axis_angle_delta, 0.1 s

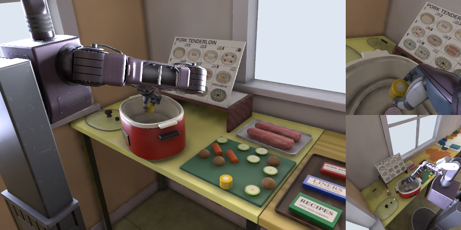R 461 -3 144, 0 28 -96, 100 1 0, 24, tips 12 14 104, 12 63 105, 5 38 53, -9 35 47, -18 35 43. Base. Camera -389 -758 628, 73 54 -43, 56 -82 -8

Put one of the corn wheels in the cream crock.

position: 0.1 3.0 -2.9; rotation: -0.07 0.33 -0.94 0.5; gripper: 0.8; thumb: 0.1 1.2 -0.2; index: 0.1 -1.2 -0.2; middle: 0.0 0.0 0.0; ring: 0.0 0.0 0.0; little: 0.0 0.0 0.0
